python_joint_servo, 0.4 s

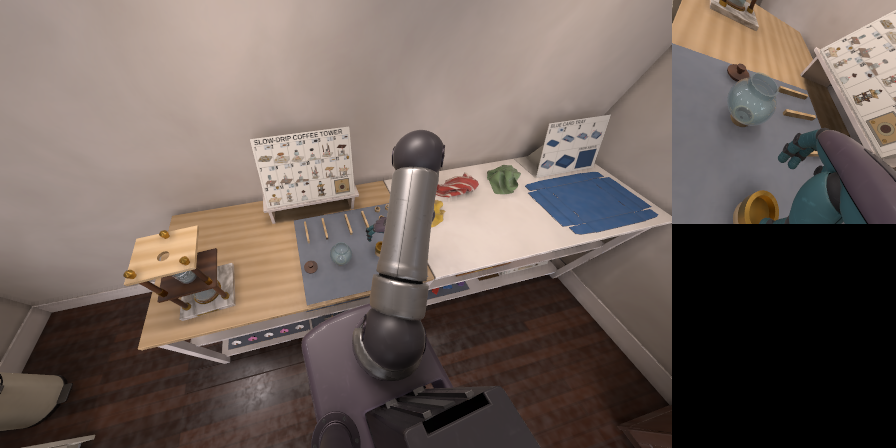R joints 30 59 -18 99 -107 -56 29, 437 -208 123, 0 0 -100, 64 77 0, 64, tips 15 7 124, 24 86 125, 7 87 125, -10 40 66, -22 39 60. Torso joints 822. Base. Camera 13 128 919, 57 -19 -80, -32 -95 0
arm.servo_j([0.525, 1.024, -0.315, 1.726, -1.866, -0.980, 0.510])
arm.gripper.move(0.064)
arm.move_thumb(0.015, 0.007, 0.124)
arm.move_index(0.024, 0.086, 0.125)
arm.move_middle(0.007, 0.087, 0.125)
arm.move_ring(-0.010, 0.040, 0.066)
arm.move_little(-0.022, 0.039, 0.060)
torso.move(0.822)
base.move(0.000, 0.000, 0.000)

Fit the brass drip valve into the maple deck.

arm.servo_j([0.580, 1.118, -0.291, 1.652, -1.845, -0.959, 0.474])
arm.move_middle(0.006, 0.086, 0.125)
arm.move_little(-0.021, 0.039, 0.060)
